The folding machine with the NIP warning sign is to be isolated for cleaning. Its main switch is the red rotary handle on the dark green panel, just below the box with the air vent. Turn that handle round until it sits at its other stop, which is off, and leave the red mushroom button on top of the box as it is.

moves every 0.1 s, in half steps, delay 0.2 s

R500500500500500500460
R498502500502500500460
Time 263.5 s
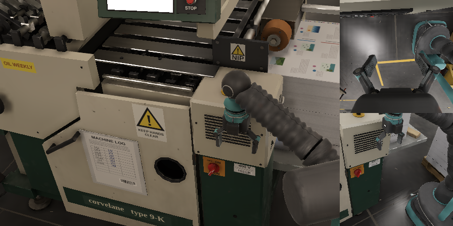C539 R530746508500600500593500463096e592734450

R494508501508502499460
R486518500517506495460
R478532502527510494460
R472542505533510493469
R473544506535510492500
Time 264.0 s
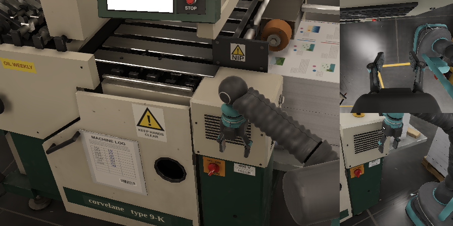C539 R528749509503600509592501460052e592733448

R471546507536510494500
R473546506538510494500
R475546508538510494500
R475546510538510494500
R477544508536510494500
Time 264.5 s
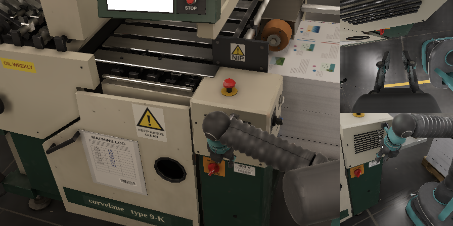C539 R520762511511591540588509453032e594730439

R477546508536510496500
R477548510538510496500
R479548509538508494500
R479548509536508494500
R481546509536508496500
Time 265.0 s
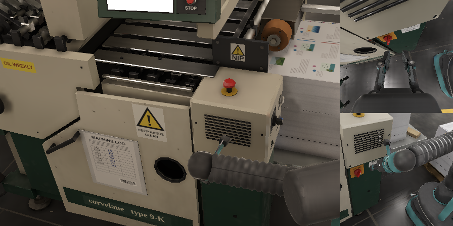C539 R514774513521572566584522450032e591731436

R482548511538508496500
R482550511538508494500
R484550515538506494500
R487548518538506496500
R491546522536506496500
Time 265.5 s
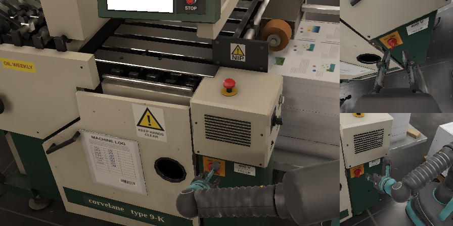C539 R509787516529545585582534454032e581735436

R492546526536506496500
R497540533538506498500
R501536540538506498500
R502528536530506497500
R502518526520504499500
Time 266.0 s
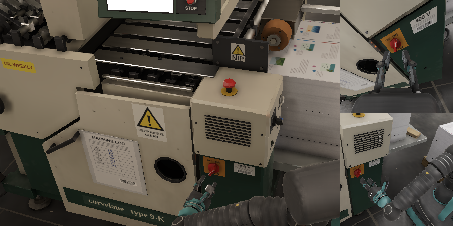C539 R507799523535513593581546463032e567743441

R502506514512502500500
R503502506504500499500
hold
hold
R502498502
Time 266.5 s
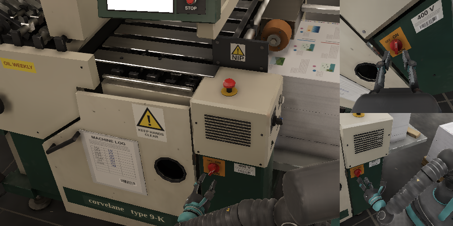C539 R507802528537500593580550468032e560749445

R509498519
R516498536
R517498540
R516498534
R510498525
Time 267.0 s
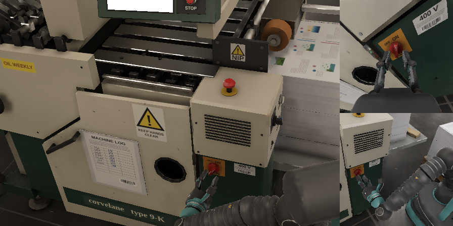C539 R509802533537500593580550468032e561749447

R507498515
R503500508
hold
hold
hold
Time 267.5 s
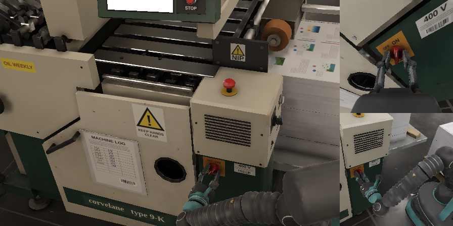C539 R511802538537500593580550468032e562749450

R500498500500498500468
hold
hold
hold
hold
hold
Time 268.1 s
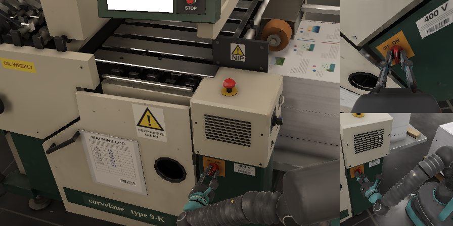C539 R511802538536500593581550468011e563748450

R500500500496500490500
R500500500490500475500
R500500500483500456500
R500500500475500435500
R500500500469500424500
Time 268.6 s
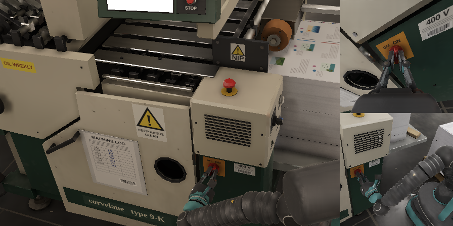C539 R511802538537500593586539466010e563748450

R500500500469500420500
R502500500471500424500
R502500498475500431500
R502500498479500447500
R502500498486500464500
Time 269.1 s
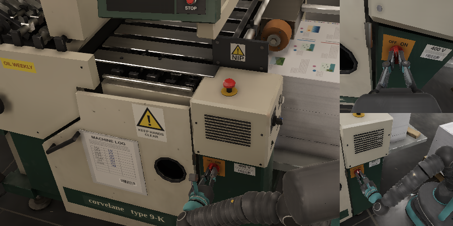C539 R511802538537500593588468466010e563748450

R502500498492500479500
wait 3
R502500498499500494540
R502500498499500494540
R502500498499502494540
R502500498499502494540
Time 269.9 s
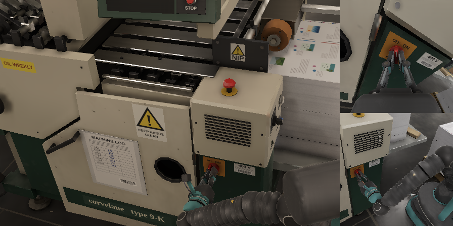C539 R511802538536501593580448469010e563748450

R502500500499500494540
R502498500499500496540
R500498500500500498540
R500500500500500500540
R500500500500500500538
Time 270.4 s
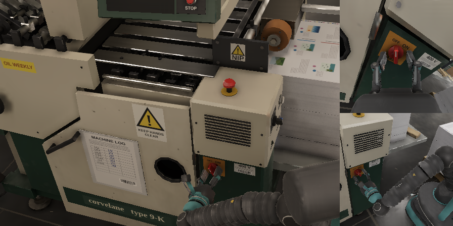C539 R511802538537500593578445469053e563748450

hold
hold
hold
R496500490
R490500473
R482500450
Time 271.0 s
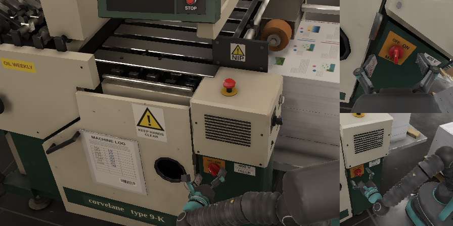C539 R511802538537500593578445469096e562748450

R474498429
R468498418
R468500418
R473500434
R480500453
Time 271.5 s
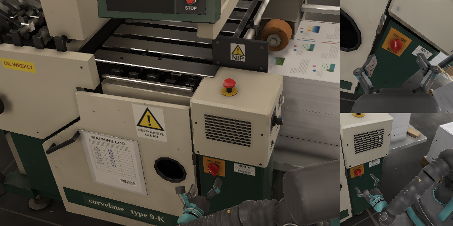C539 R506802524537500593578445469096e560748443

R490500473
hold
R500498498
hold
hold
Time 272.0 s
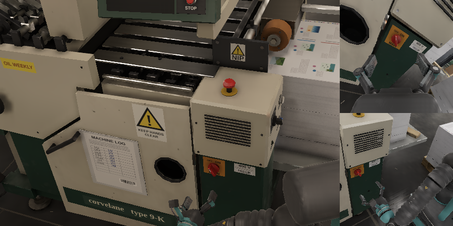C539 R501802513537500593578445469096e558749438

hold
hold
hold
hold
hold
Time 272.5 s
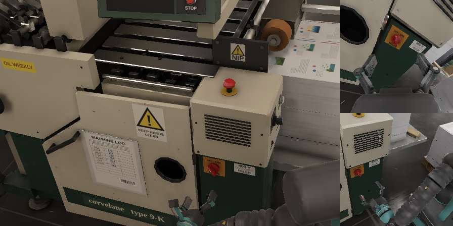C539 R501802513537500593578445469096e558749438

hold
hold
hold
hold
hold
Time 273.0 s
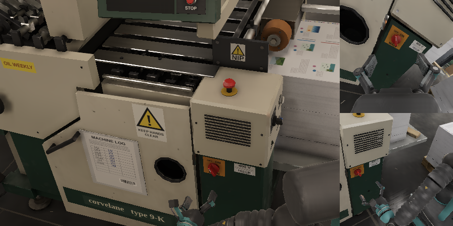C539 R501802513537500593578445469096e558749438

done
